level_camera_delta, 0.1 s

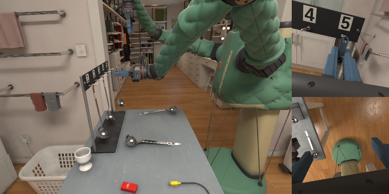R -95 -41 1061, 0 100 0, 1 0 100, 110. L -155 167 799, -100 0 -1, -1 0 100, 11. Camera 405, -1 35 94, 100 4 0

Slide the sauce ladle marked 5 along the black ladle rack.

R500500500500500500500 L498500500500500500489
